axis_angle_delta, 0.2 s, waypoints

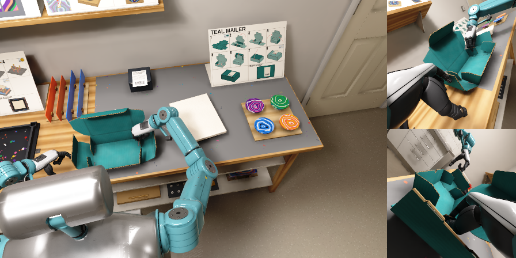R 593 -103 850, 17 22 -96, -6 97 22, 0, tips 13 42 122, 17 52 125, 6 45 63. L 474 200 897, 8 -28 -96, -83 51 -22, 49, tips 15 -3 124, 15 -90 125, 6 -44 74. Base. Camera -115 -246 1887, 57 -9 -82, -16 -99 0

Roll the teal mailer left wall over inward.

right position: 0.1 0.0 -0.6; rotation: -0.61 0.79 -0.01 0.6; thumb: 0.8 3.1 -1.7; index: 0.8 -3.3 -2.1; middle: 0.0 0.0 0.0
left position: -0.2 -2.5 -0.2; rotation: 0.17 -0.30 0.94 10.6; gripper: 5.0; thumb: 0.0 0.0 0.0; index: 0.0 0.0 0.0; middle: 0.0 0.0 0.0
base: 0.0 0.0 0.0
